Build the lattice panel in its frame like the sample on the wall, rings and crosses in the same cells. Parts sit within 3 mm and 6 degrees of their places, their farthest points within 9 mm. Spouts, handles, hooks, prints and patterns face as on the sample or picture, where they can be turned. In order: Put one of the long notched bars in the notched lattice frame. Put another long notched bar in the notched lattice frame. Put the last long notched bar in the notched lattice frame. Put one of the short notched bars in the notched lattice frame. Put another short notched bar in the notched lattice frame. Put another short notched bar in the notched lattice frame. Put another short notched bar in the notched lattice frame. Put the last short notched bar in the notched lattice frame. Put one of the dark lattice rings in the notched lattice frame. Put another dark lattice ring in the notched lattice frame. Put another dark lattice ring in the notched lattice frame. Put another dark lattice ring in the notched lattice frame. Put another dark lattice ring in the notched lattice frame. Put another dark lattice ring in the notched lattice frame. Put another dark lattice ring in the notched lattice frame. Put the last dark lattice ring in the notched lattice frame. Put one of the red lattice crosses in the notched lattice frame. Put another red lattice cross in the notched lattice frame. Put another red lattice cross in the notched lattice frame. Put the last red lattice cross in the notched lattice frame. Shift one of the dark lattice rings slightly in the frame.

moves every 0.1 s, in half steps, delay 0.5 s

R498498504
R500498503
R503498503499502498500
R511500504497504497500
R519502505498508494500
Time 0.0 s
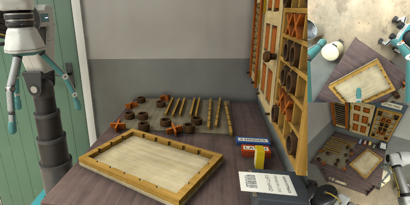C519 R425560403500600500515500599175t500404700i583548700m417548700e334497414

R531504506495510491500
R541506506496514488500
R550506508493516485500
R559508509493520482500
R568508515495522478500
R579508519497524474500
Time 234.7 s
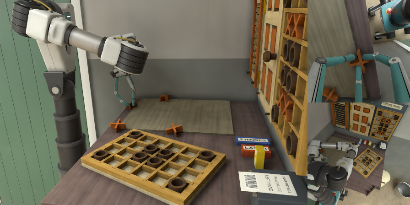C519 R467611562520598496444515582020t500484699i514508699m485508699e478541480

Rt500504500i499500500m501500499
Rt500505500i500500499
Rt500505500i500501499
Rt500505500m501500500
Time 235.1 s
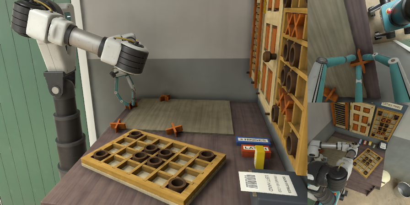C519 R467611562520598496444515582018t500486699i513508700m486508700e478541480

Rt500505500m500501500
Rt500502499i496498499m504498499
Rt500505497i490494497m510494496
Rt500507496i487492495m513491495
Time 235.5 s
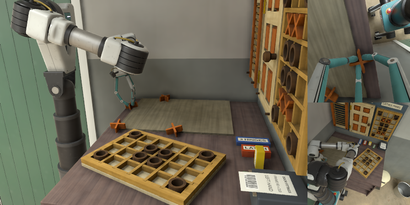C519 R467611562520598496444515582014t500491699i514507700m487507700e478541480

R498496501i488494496m512493496
R494482502
R491462502i489495496m511494496
R488432497500498500500
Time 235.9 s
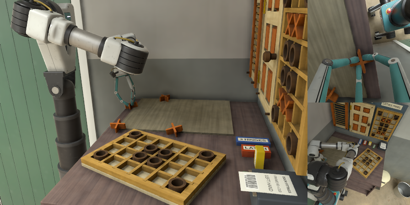C519 R467611562520598496444515582011t500495699i513508699m487508700e478541480

R487410487
R497408454498496501500e515424455
R507420420498496504500e504410412
R523446392498494504500e483422367
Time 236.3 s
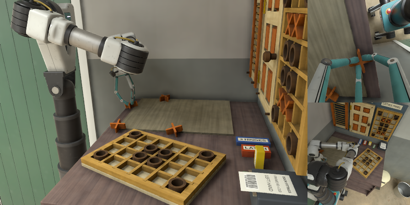C519 R467609562520598496444515582009t500496698i512507699m488506699e478541480

R531470378499494506500
R536488372499494506500
R538496372499494506500
R538498372499492506500
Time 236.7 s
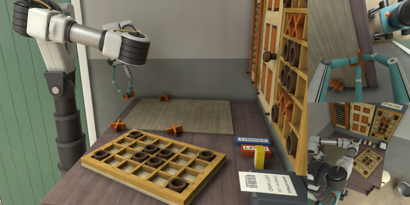C519 R466595557520598496443515581009t500496698i512507699m488506699e480534478

R538498375498492507500
R540498373498492507500
R540498373498492507500e390476388
R540498373499490506500
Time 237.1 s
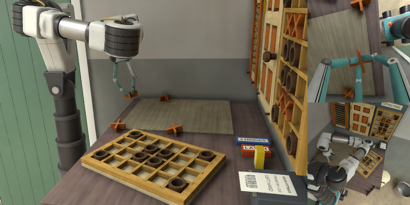C519 R471589535517599497440513579009t500496698i512507699m488506699e474523454

R540498373501490507500
R540498373501490507500
R540498373499490506500
R538498372499490506500
